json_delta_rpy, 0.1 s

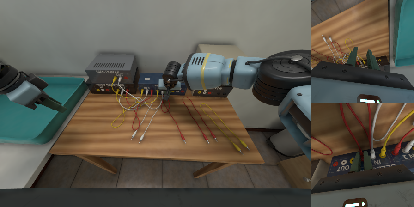R 672 -75 46, 41 -1 -91, 3 100 0, 11. L 432 336 203, 21 -14 -97, 58 82 0, 28. Base. Head 0 49. Camera 202 0 481, 66 0 -75, 0 -100 0

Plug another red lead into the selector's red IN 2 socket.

{"right": {"rotation": {"roll": 0.0, "pitch": -0.2, "yaw": -0.1}, "grip": 0.19}}
